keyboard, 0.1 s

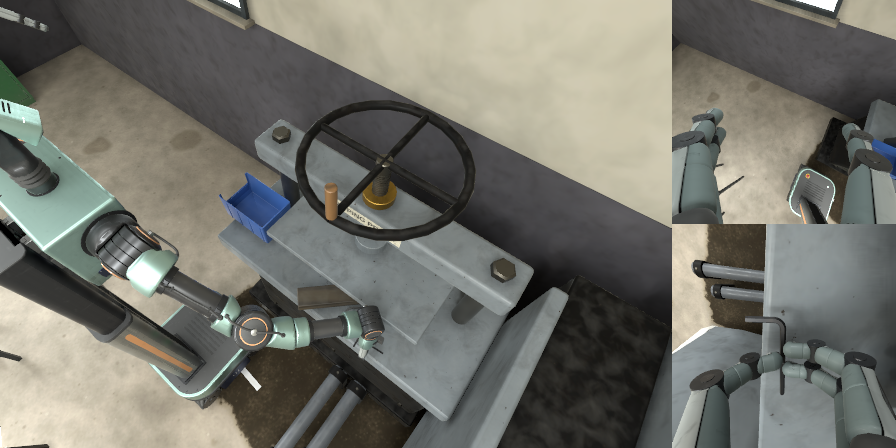R 107 1223 288, 7 100 -2, 48 -1 88, 0, tips 0 -10 129, 12 7 130, -12 5 131. L -879 565 1000, 13 77 62, 97 4 -24, 126, tips 0 75 145, 12 -74 147, -12 -74 147. Camera 1247, 0 85 52, 100 0 0

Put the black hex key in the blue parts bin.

R> a2 r3 s2
